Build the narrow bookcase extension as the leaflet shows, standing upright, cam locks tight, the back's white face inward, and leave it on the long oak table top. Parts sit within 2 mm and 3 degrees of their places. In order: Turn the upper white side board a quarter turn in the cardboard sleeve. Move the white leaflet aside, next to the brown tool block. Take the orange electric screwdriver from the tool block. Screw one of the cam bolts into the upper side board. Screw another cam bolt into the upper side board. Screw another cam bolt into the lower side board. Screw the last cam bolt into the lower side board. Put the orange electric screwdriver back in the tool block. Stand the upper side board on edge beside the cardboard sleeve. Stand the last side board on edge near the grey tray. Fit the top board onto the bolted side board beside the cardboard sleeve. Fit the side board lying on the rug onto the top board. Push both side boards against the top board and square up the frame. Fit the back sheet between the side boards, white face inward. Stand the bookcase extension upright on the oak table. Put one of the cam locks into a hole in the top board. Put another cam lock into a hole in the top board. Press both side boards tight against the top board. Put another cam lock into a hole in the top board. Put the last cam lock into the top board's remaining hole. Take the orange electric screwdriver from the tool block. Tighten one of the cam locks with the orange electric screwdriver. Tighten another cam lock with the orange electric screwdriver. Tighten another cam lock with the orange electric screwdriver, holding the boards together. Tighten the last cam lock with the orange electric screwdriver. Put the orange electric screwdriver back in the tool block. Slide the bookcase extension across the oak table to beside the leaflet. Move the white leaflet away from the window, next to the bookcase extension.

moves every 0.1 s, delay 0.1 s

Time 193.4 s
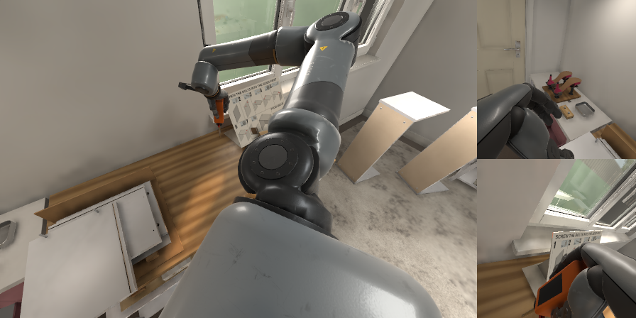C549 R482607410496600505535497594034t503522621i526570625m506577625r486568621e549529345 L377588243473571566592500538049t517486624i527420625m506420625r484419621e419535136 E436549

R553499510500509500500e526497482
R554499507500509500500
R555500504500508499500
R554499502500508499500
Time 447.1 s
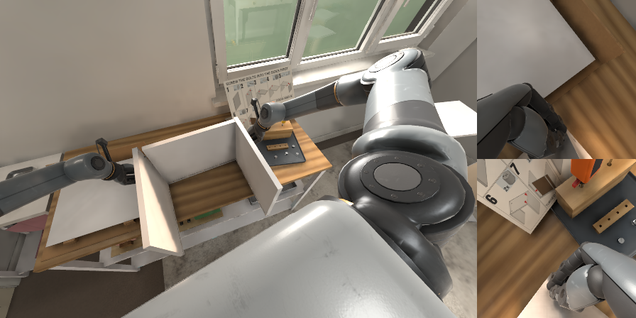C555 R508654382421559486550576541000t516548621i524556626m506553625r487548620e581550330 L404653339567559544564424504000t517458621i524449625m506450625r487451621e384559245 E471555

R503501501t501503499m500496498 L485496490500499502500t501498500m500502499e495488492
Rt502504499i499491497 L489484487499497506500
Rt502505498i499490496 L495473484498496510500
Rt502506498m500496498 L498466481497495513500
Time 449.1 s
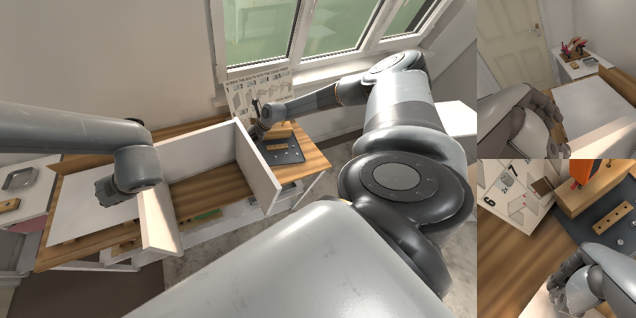C555 R508654382421559486550576541000t516545621i524554625m506552625r487553620e581551329 L424611302484591539592499539034t516478623i526428624m506428624r485427621e404509257 E471555

Rt500497501
Rr500501500
Ri500498499m500501500 L500501500500500500500
hold
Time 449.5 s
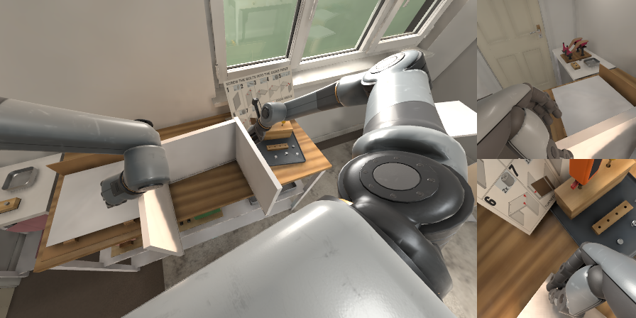C555 R509654382421559486550576541000t516543621i524553626m506552625r487554620e581551330 L426612303484591539592499540050t516486623i527420624m506420625r484420621e407510261 E471555

Rt500499500
Rm500499499r500501500
hold
L499502500
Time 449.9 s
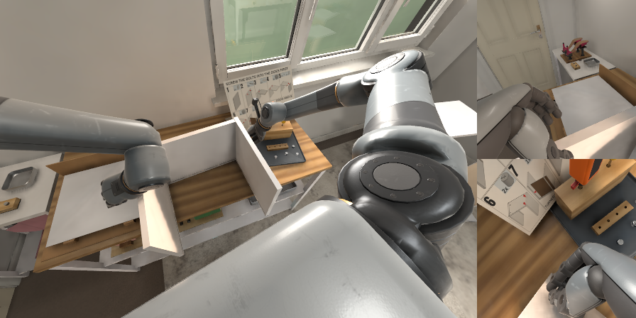C555 R508654382421559486550576541000t516543621i524553625m506553625r487555620e581551330 L426612303483591539592500540050t516486623i527420624m506420625r484420621e407510261 E471555

hold
Rr500501500 L500501501
Rm500499500
Rt500500501
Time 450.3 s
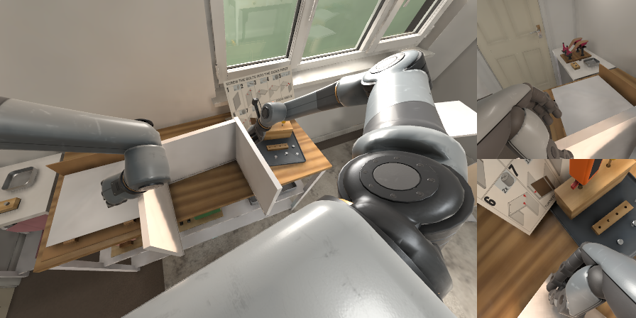C555 R509654382421559486550576541000t516542621i524553625m506552624r487556620e581551330 L425612303483591539592500540050t516486623i527420624m506420625r484420621e407510261 E471555

L501506500t501498500i500501500r500502500
Rt500501500i500498499r500501500 L501514500501500499500t501492500i500503500m500502500
L502521501501500498500t500495500i500505500m500505500r500505500
L502525501501500498500t500497500
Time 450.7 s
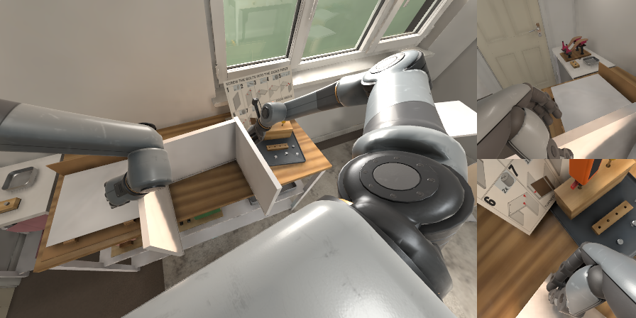C555 R509654382421559486550576541000t516543621i524553625m506552625r487556620e581551330 L426616304484590540592498540045t517483623i526421624m506421625r485421621e407512262 E471555

L502525501501500498500t500498500i500504500m500505500r500505500
Rr500501500 L502521501t500496500i500502500m500501500
L501514501500500499500t501488498i500506499m500502499
L501507499500500499500t500499500i500500501m500501500
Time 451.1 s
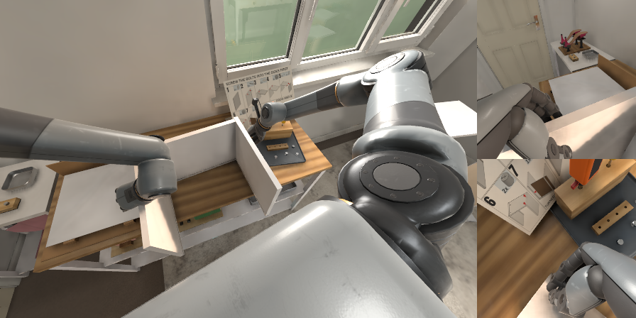C555 R509654382421559486550576541000t516543621i524553625m506552625r487557620e581551330 L427625304486590540591496540037t517479623i526426624m506425624r485427621e408519267 E471555

Lt500494499i500505500m500504500
Rr500501500 Lt499506501i500499501m500501501
L500501500t500498501i500505500m500504500r500505500
Rt501501500 Li500505500m500505500
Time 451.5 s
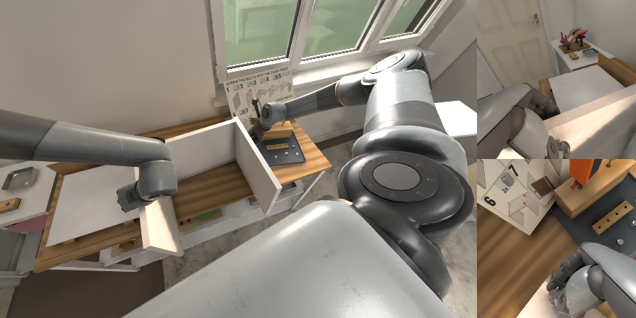C555 R509654382421559486550576541000t516543621i524553625m506552625r486558620e581551330 L427626304487590541591495540031t517476623i526429625m506428625r485427621e408520267 E471555

Lt500496500r500505500
Rr500501500 Lt500495500i499506500m500505500r500505500
Lt500496500i500505500m500505500r500505500
Lt500496500i500505500m500505500r500505500
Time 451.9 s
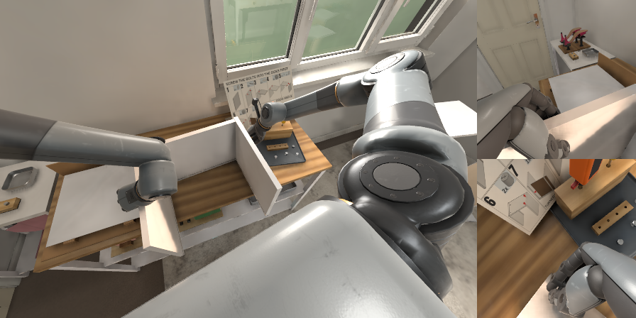C555 R509654382421559486550576541000t516543621i524553625m506552625r486559620e581551330 L427626304487590541591495540021t517472624i525435625m506434625r486434621e407520267 E471555

Lt500496500i500501500m500505500r500505500
Rr500501500 Lt500498500m500505500r500505500
Lt500499500i500502500m500501500r500505500
Lt501486495i499509497m500503498r500502499
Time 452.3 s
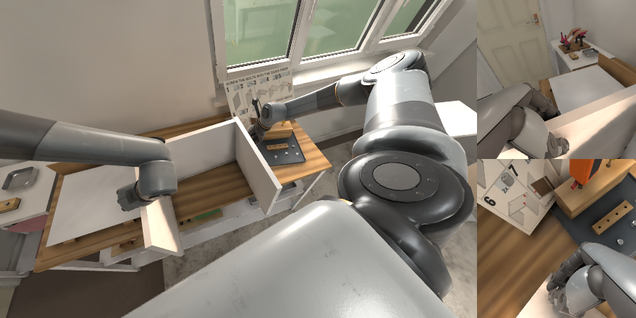C555 R509654382421559486550576541000t516543621i524553625m506552625r486560620e581551330 L427626304487590541591495540016t517470624i525437625m506438625r486439621e407520267 E471555

Lt503473489i499516494m500506496r500504499
Rr500501500 Lt505464483i498520491m500509495r500505498
Lt505466484i498519492
Lm500509496
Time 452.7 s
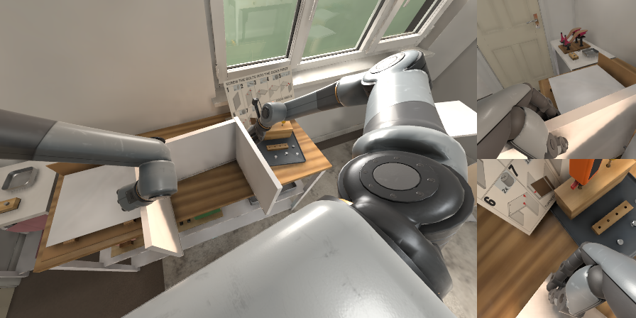C555 R509654382421559486550576541000t516543621i524553625m506552625r486561620e581551330 L427626304487591540592495540012t516468623i525439624m506439624r486439621e408520267 E471555

hold
hold
Rr500501500
hold
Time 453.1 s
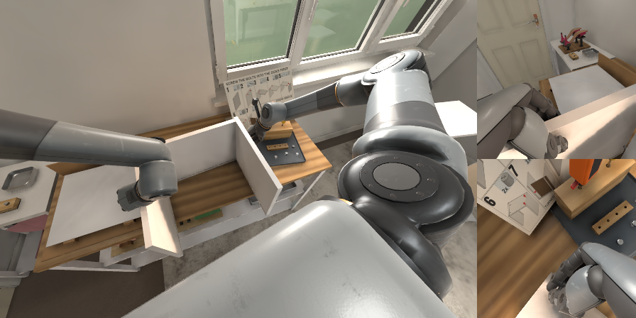C555 R509654382421559486550576541000t516543621i524553625m506552625r486561620e581551330 L427626304487591540592496540012t516467623i525439624m506439624r486439621e408520267 E471555

hold
L499500500
L497499499
L495499498
L494499498
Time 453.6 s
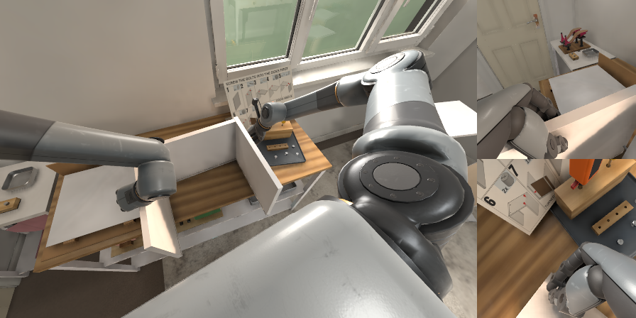C555 R509654382421559486550576541000t516543621i524553625m506552625r486562620e581551330 L426626303487591540592496540012t516468623i525439624m506439624r486439621e407520267 E471555

L494499497
L493499497
L493499497
L494499497
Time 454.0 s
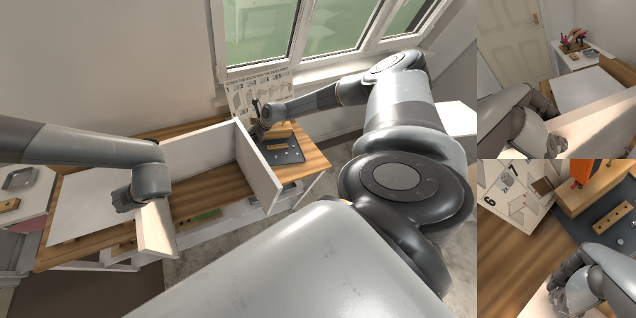C555 R508654382421559486550576541000t516543621i524553625m506552625r486562620e581551330 L424626303487591541592495540012t516468623i525439624m506439624r486439621e406519265 E471555

L496499497r500507497
hold
hold
hold
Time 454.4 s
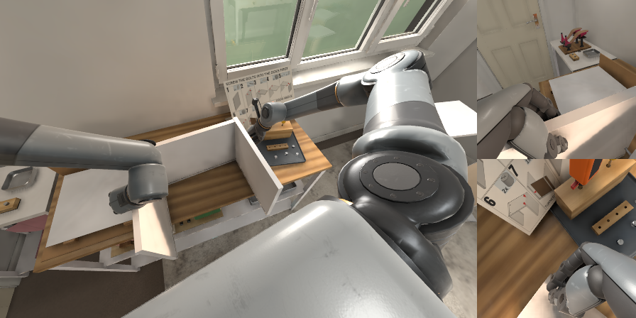C555 R509654382421559486550576541000t516543621i524553625m506552625r486562620e581551330 L422626302487590541592495540012t516468623i525440624m506439624r486439621e405519264 E471555

hold
hold
hold
Lt507466485m500509497r500506498
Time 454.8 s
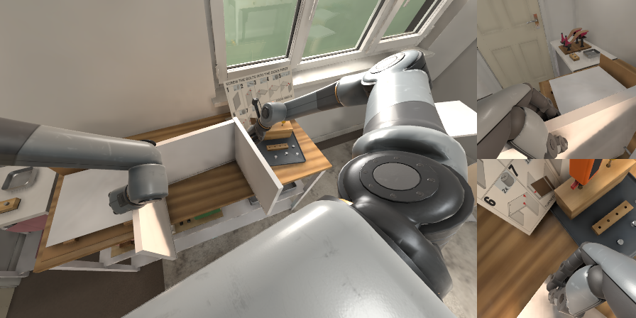C555 R509654382421559486550576541000t516543621i524553625m506552625r486562620e581551330 L422626302487591540592495540012t516468623i525440624m506439624r486439621e405519264 E471555

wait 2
L498499500
L496499499
L495499498
L495499498
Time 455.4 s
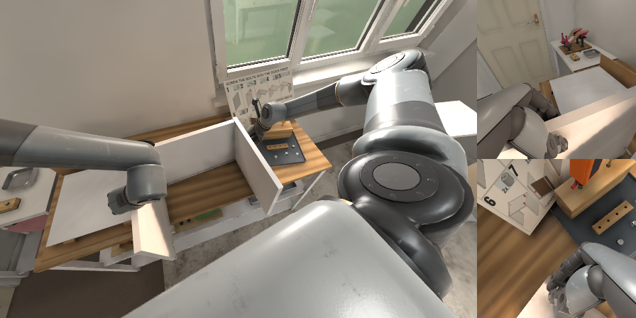C555 R508654382421559486550576541000t516543621i524553625m506552625r486562620e581551330 L421626301487591540592495540012t516468623i525440624m506439624r486439621e404518264 E471555

hold
hold
hold
hold
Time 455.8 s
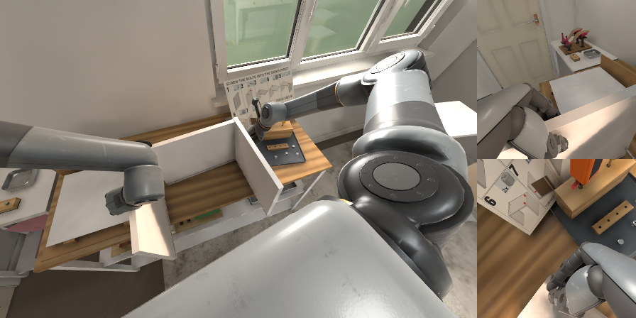C555 R509654382421559486550576541000t516543621i524553625m506552625r486562620e581551330 L421626301487590541592495540012t517467623i525439624m506439624r486439621e404518263 E471555

L502498500500499501500
L504497500499499502500
L505498500499500502500
L505499499499500502500
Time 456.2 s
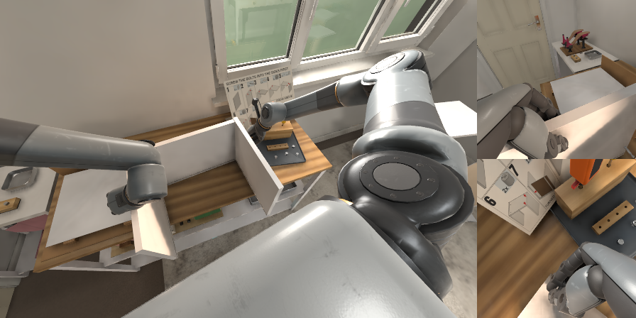C555 R509654382421559486550576541000t516543621i524553625m506552625r486562620e581551330 L422626301485591540591497541012t517467623i525439624m506439624r486440621e405518264 E471555

L504499499
L503499499500500501500
hold
hold
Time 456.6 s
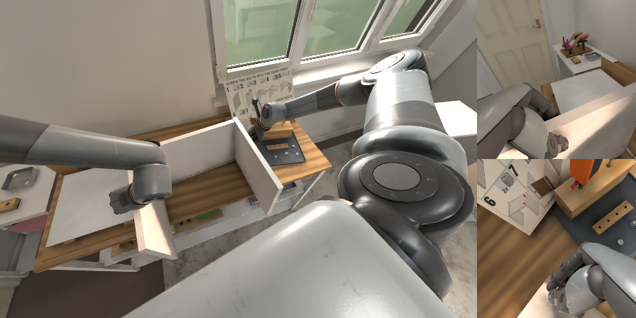C555 R509654382421559486550576541000t516543621i524553625m506552625r486562620e581551330 L423626302483590539591499540012t517467623i525439624m506439624r486440621e406519266 E471555

L500497499
L501495498
L501495499
L501495499
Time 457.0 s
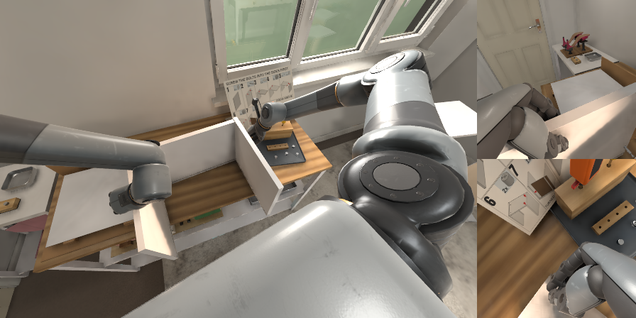C555 R509654382421559486550576541000t516543621i524553625m506552625r486562620e581551329 L423625301484591539591499540012t517467623i525439625m506439624r486440621e407519265 E471555

hold
hold
hold
L500499498500501500500
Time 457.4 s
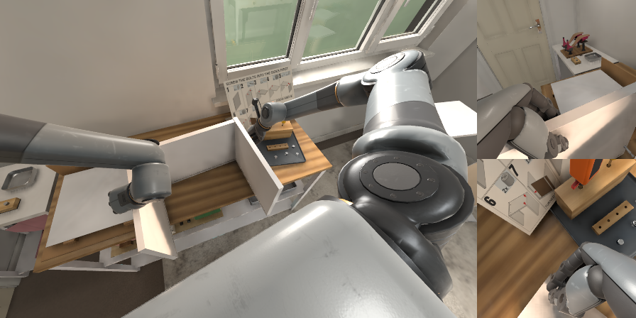C555 R509654382421559486550576541000t516543621i524553625m506552625r486562620e581551329 L423625301483591539591499541012t517467623i525439625m506439625r486440621e406518265 E471555

hold
L500499497500502500500
L500498497501502501500
L501498498
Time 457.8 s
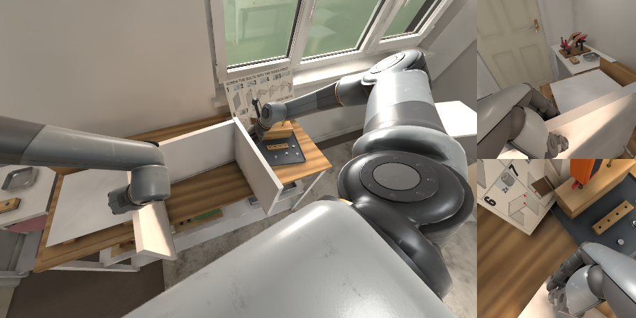C555 R509654382421559486550576541000t516543621i524553625m506552625r486562620e581551329 L422626301484591540592499538012t517467623i525439625m506439624r486440621e406518265 E471555

L501498499500501500500
hold
Rt500501500
hold
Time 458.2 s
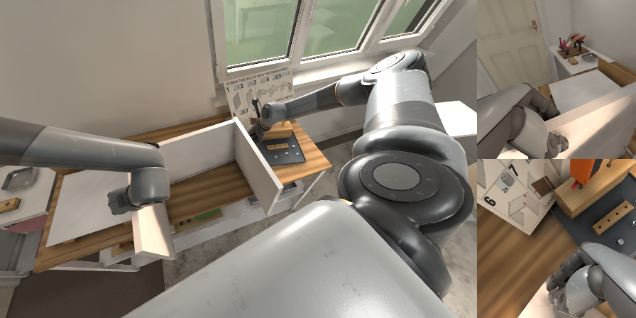C555 R509654382421559486550576541000t516543621i524553625m506552625r486562620e581551329 L422626301485590540593499537012t517467623i525439625m506439625r486440621e406518265 E471555

hold
L502498499
L503498499499499500500
hold
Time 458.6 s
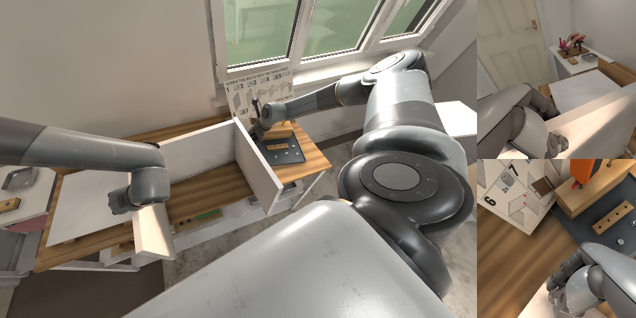C555 R509654382421559486550576541000t516543622i524553625m506552625r486562620e581551330 L422626301484590540593499538012t517467623i525439625m506439625r486440621e406518265 E471555

hold
hold
L500498498500501500500
L499498498
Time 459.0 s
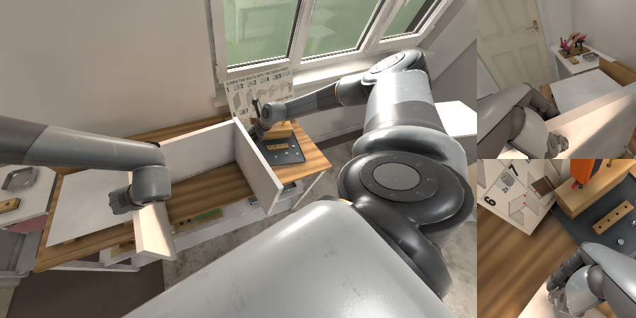C555 R509654382421559486550576541000t516543622i524553625m506552625r486562620e581551329 L423626301484591539592500538012t517467623i525439625m506439625r486440621e406519265 E471555

L500498499499501500500
hold
L501498499t505467484m500509495r500506497
hold
hold
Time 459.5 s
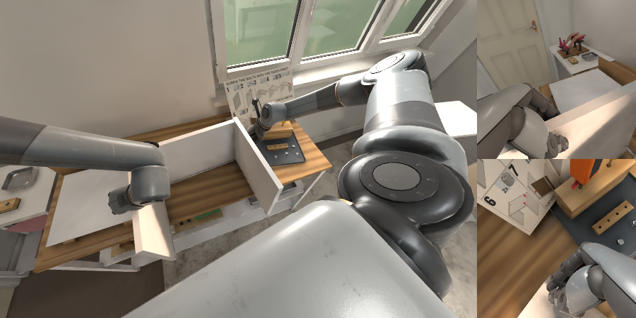C555 R509654382421559486550576541000t516543622i524553625m506552625r486562620e581551329 L422626301485591538593500537012t517467623i525439625m506439624r486440620e406519265 E471555

L503497500
L505497501
L506498501
Ri500497499 L506498501
L506497501
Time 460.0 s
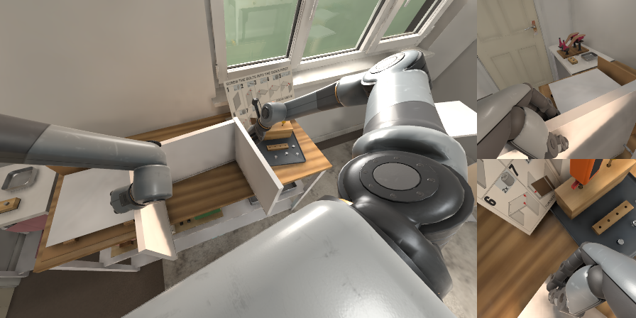C555 R509654382421559486550576541000t516543622i524553625m506552625r486562620e581551330 L424626302485591538593500537012t517467623i525439625m506439624r486440620e407519266 E471555

L505498501
L504498500m500509496r500505498
hold
hold
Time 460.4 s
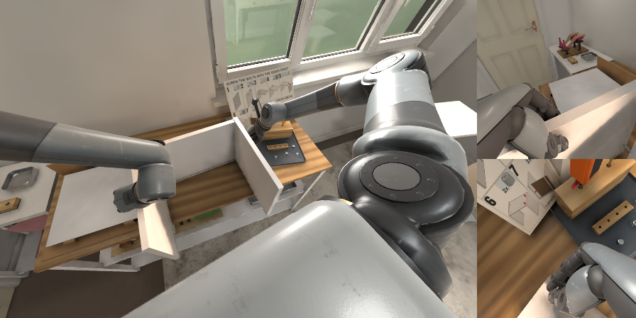C555 R509654382421559486550576541000t516543622i524553625m506552625r486562620e581551330 L425626302485591538593500537012t517467623i525439625m506439624r486440620e408519267 E471555

hold
hold
L503498500
L505498501500501500500
L506498501
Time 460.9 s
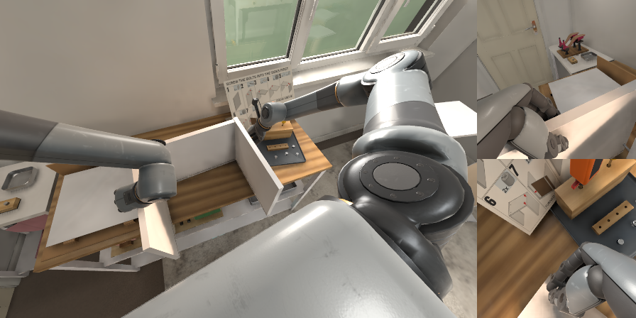C555 R509654382421559486550576541000t516543622i524553625m506552625r486562620e581551330 L426626303485591538593500537012t517467623i525439625m506439624r486440620e408519267 E471555

L506498501500501500500
L506495501
L506495501500501500500
hold
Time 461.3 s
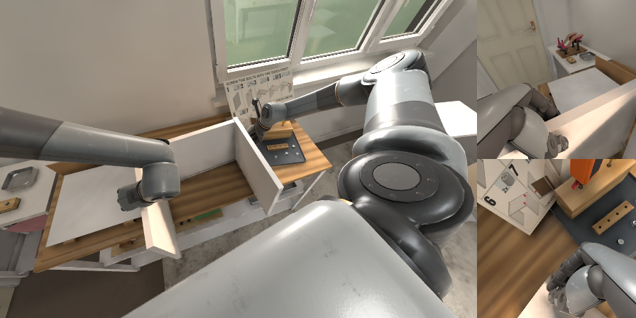C555 R509654382421559486550576541000t516543622i524553625m506552625r486562620e581551329 L428626303485591538593500536012t517467623i525438625m506439624r486440620e409520268 E471555

hold
L502496499
hold
hold
L502497499
L502498499
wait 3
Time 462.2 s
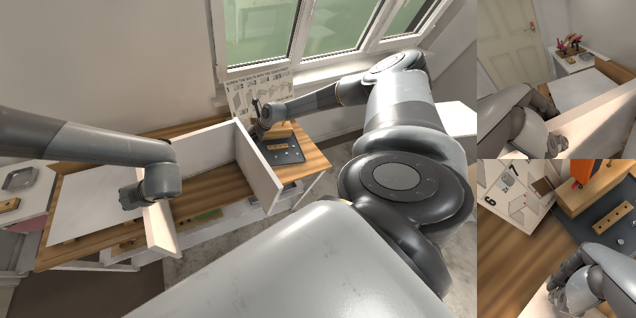C555 R509654382421559486550576541000t516543622i524553625m506552625r486562620e581551330 L428626304485591539593500536012t517467623i525438625m506439624r486440620e410520269 E471555

L501498499501501499500
L502498499501502498500
L502497499501502498500
L502497499501502498500e499492495
L502498500501502498500e499493495
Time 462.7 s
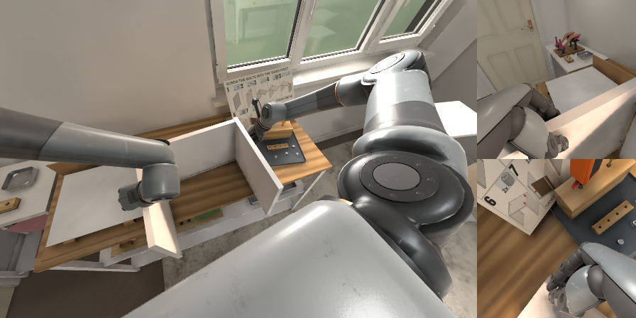C555 R509654382421559486550576541000t516543622i524553625m506552625r486562620e581551330 L428626304487591540594498534012t517467623i525438625m506439624r486441620e409519268 E471555

L503498500e499495496
L504497500e500497497
L505498501t504467485r500503499e500496498
Le501496498
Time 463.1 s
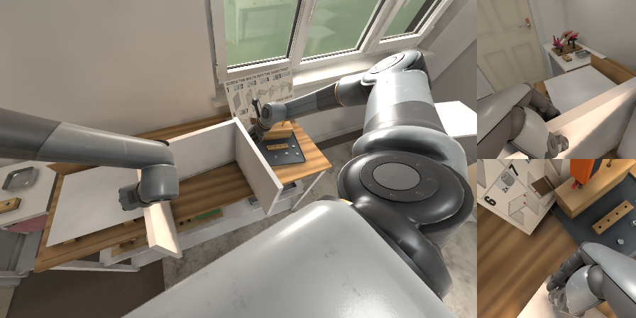C555 R509654382421559486550576541000t516543622i524553625m506552625r486562620e581551330 L429626304489591541594497533012t517467623i525438625m506439624r486441620e409519268 E471555

hold
hold
L502498499501502497500
L502498499501502496500
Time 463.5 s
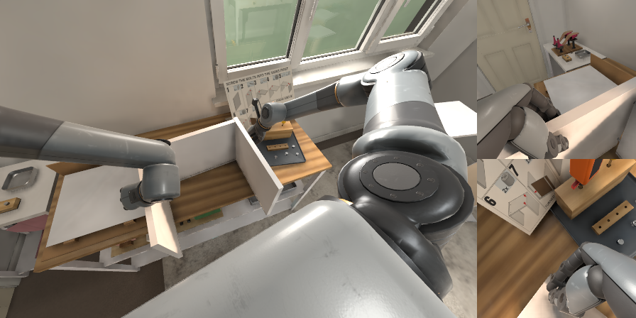C555 R509654382421559486550576541000t516543622i524553625m506552625r486562620e581551330 L430626304489591541594497533012t517467623i525438625m506439624r486441620e410519268 E471555

L501498499501502496500
L502498499501503497500
L502498499502503497500
L502498499502503496500
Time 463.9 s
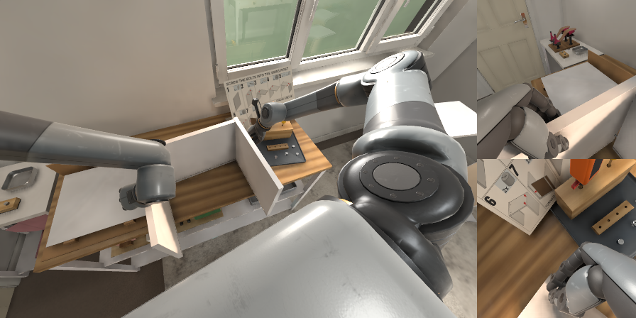C555 R509654382421559486550576541000t516543622i524553625m506552625r486562620e581551330 L430626304494590542595493530012t517468624i525439624m506440624r486441620e408518266 E471555

L502498499501503496500
L503497499501503496500
hold
hold
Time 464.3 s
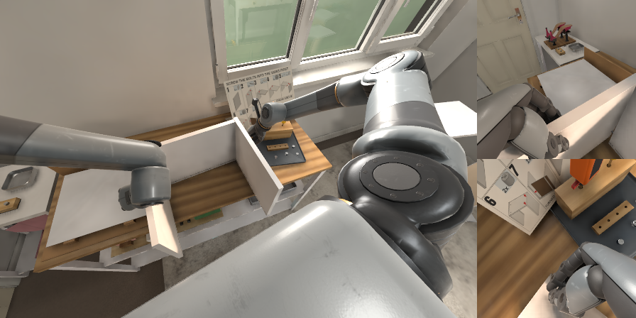C555 R509654382421559486550576541000t516543622i524553625m506552625r486562620e581551330 L430626304499590544595488527013t517468624i525439624m506440624r486442620e406517264 E471555

hold
L502498499500499500500
L502498499500497502500
L501498499499496503500
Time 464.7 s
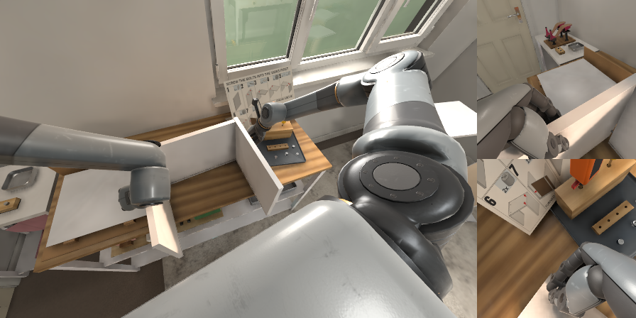C555 R509654382421560486550576541000t516543622i524553625m506552625r486562620e581551330 L430626304498590544595489528013t517468624i525439624m506440624r486442620e406518264 E471555

L501498499499496503500
L501499499499495503500
L500499499499495503500
L500499498499495504500
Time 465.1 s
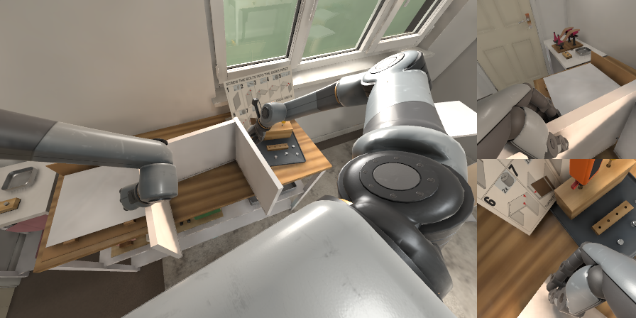C555 R509654382421559486550576541000t516543622i524553625m506552625r486562620e581551330 L430626304490590542594495535012t517468624i525439624m506439624r486440620e409519267 E471555

L500499499499495504500
hold
L501499499
L501499499500500500500
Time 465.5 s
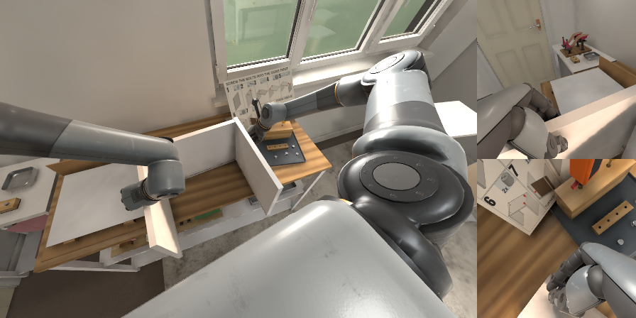C555 R509654382421559486550576541000t516543622i524553625m506552625r486562620e581551330 L429626304483590539591500541012t516468623i525439624m506439624r486439621e411521270 E471555

hold
L500502499t504474490i499514495m500507497r500504499
Lt501491497i500505498m500502499r500501500
Lt500501500i500499500m500499500r500499500
Lt500502500i500499500m500499500r500499500
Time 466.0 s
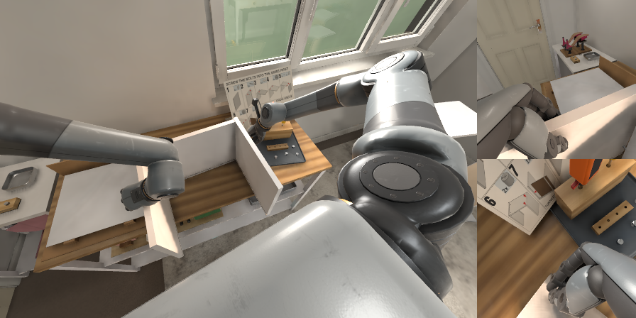C555 R509654382421559486550576541000t516543622i524553625m506552625r486562620e581551330 L429626304483590539591500541013t516468623i525438625m506438624r486439621e410521270 E471555

Lt500502500i500499500m500499500r500498500
Lt500502500i500499500m500498500r500498500
Lt500506500i500495500m500495500r499494500
Lt500511500i501489499m500488499r499490500
